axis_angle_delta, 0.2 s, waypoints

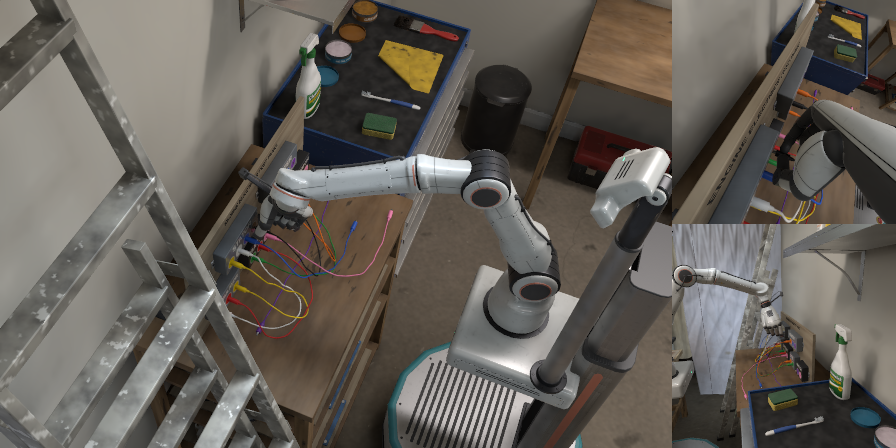R 720 132 193, 33 32 -89, 1 -94 -33, 0, tips 24 51 155, 26 76 158, 9 64 89, -14 61 80, -31 60 72. Base. Camera 176 1174 1737, 20 -58 -79, -92 -38 5

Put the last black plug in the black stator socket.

position: -0.5 -0.1 0.0; gripper: 0.0; thumb: 0.5 2.5 -1.4; index: 0.5 -2.4 -1.7; middle: 0.0 0.0 -0.1; ring: -0.1 0.0 -0.1; little: 0.1 0.0 0.0
base: 0.0 0.0 0.0
